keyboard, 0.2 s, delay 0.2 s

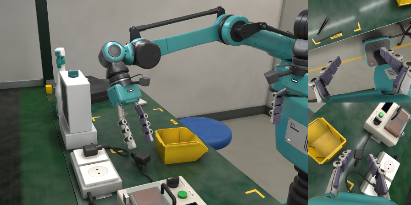R -30 392 757, 35 84 -41, -69 -7 -72, 54. L 345 315 656, 0 100 0, -32 0 95, 116. Camera 478, 1 35 94, 100 -3 0

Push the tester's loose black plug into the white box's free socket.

R> d3 f9 s4
